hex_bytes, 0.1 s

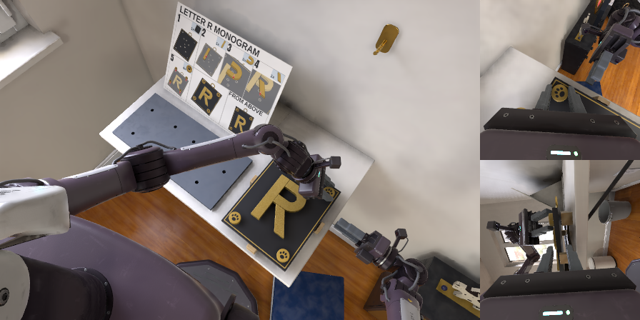R 264 884 225, -78 0 63, -1 100 0, 26. L 236 855 314, 62 78 -14, -22 0 -98, 32. Base. Camera 906, -2 90 44, 100 2 0

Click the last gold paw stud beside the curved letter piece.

800800800800800800C3E7FC80080680080080095D800800800
